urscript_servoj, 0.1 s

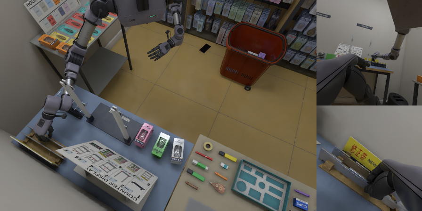R joints 13 42 69 4 -45 47, 531 -695 34, 19 -20 -96, 68 -68 28, 0, tips 15 40 124, 21 54 125, 5 55 125, -11 55 122, -30 58 109. L joints -60 14 138 100 -60 -55, 81 39 53, -16 -87 -46, -76 41 -50, 96, tips 15 12 123, 26 -105 124, 5 -106 125, -16 -106 122, -40 -102 103. Torso joints 429. Base. Camera 1053 -193 1072, -46 13 -88, 29 96 -1
servoj([0.2305, 0.7364, 1.2106, 0.0771, -0.7851, 0.8242]) # right
rq_move(255) # right
set_thumb([0.015, 0.040, 0.124]) # right
set_index([0.021, 0.054, 0.125]) # right
set_middle([0.005, 0.055, 0.125]) # right
set_ring([-0.011, 0.055, 0.122]) # right
set_little([-0.030, 0.058, 0.109]) # right
servoj([-1.0448, 0.2446, 2.4053, 1.7480, -1.0493, -0.9625]) # left
rq_move(0) # left
set_thumb([0.015, 0.012, 0.123]) # left
set_index([0.026, -0.105, 0.124]) # left
set_middle([0.005, -0.106, 0.125]) # left
set_ring([-0.016, -0.106, 0.122]) # left
set_little([-0.040, -0.102, 0.103]) # left
set_torso([0.429])
set_base([0.000, 0.000, 0.0000])

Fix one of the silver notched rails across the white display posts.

servoj([0.2341, 0.7398, 1.2132, 0.0937, -0.7955, 0.8114]) # right
set_thumb([0.021, 0.075, 0.105]) # right
set_index([0.019, 0.034, 0.115]) # right
set_middle([0.005, 0.043, 0.120]) # right
set_ring([-0.010, 0.047, 0.119]) # right
set_little([-0.030, 0.056, 0.109]) # right
servoj([-1.0453, 0.2455, 2.4051, 1.7488, -1.0486, -0.9632]) # left
